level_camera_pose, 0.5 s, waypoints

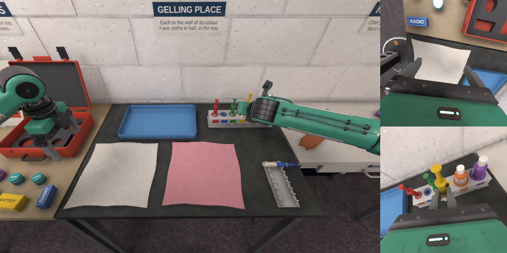R 235 460 573, 3 62 79, 98 11 -13, 16. L -392 420 359, 1 100 0, -1 0 100, 110. Base. Head 0 44. Camera 1386, 0 70 72, 100 0 0
R559615393503562579598511487016 L402605340501600500499500600110 B500500500 E500500

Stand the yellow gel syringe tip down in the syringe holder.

R561618405500551586600500500011
